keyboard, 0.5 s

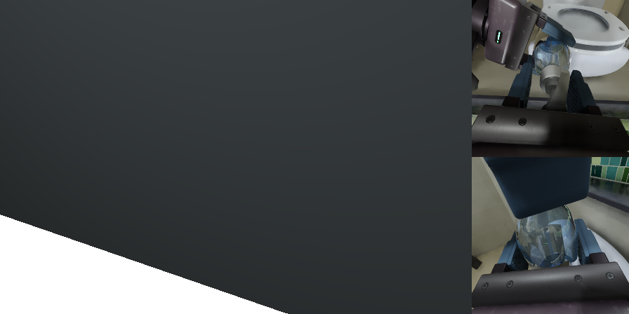R 177 848 1005, 64 0 -77, -77 0 -64, 61. L 170 773 1009, 1 100 0, 84 -1 -54, 48. Camera 911, -3 55 83, 100 5 0

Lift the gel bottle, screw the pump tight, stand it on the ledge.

R> x6 L> r54 q18
